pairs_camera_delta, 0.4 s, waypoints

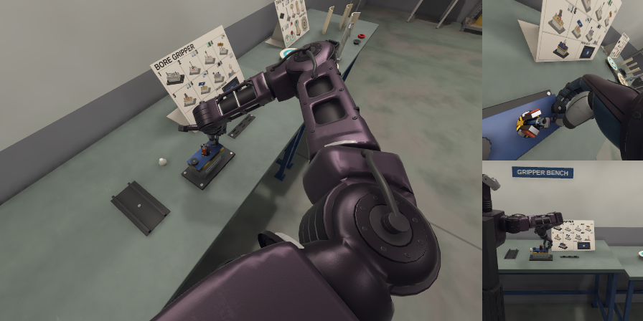R -97 -73 674, -1 64 77, 4 -77 64, 23, tips 13 19 105, 21 54 106, 5 55 105, -8 35 48, -18 35 43. Base. Camera 616, 0 -56 -83

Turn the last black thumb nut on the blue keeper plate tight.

position x=+0 y=+2 z=-1 rotation rx=-0.2 ry=-28.8 rz=-43.1 grip=+5 thumb thumb_x=+0 thumb_y=-1 thumb_z=+0 index index_x=+0 index_y=+6 index_z=+0 middle middle_x=+0 middle_y=+4 middle_z=+0 ring ring_x=+0 ring_y=+0 ring_z=+3 little little_x=+0 little_y=+0 little_z=+1 | base forward=+0 left=+0 turn_left=+0.0
